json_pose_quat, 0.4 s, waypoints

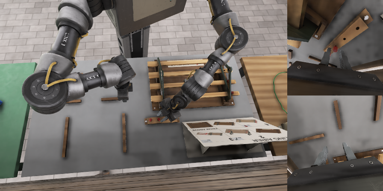R 335 -272 149, 0 -1 -100, -91 41 0, 48. L 510 -144 59, 0 -42 -91, 100 2 -1, 28. Base. Camera 636 -341 920, -31 19 -93, 48 88 2
{"right": {"position": [0.335, -0.272, 0.149], "rotation": [0.003, 0.543, -0.840, 0.002], "gripper": 0.048}, "left": {"position": [0.510, -0.144, 0.059], "rotation": [0.153, 0.683, 0.698, -0.155], "gripper": 0.028}, "base": [0.000, 0.000, 0.000]}

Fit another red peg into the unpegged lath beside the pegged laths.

{"right": {"position": [0.335, -0.272, 0.148]}, "left": {"position": [0.511, -0.152, 0.044], "rotation": [0.157, 0.683, 0.697, -0.151]}}
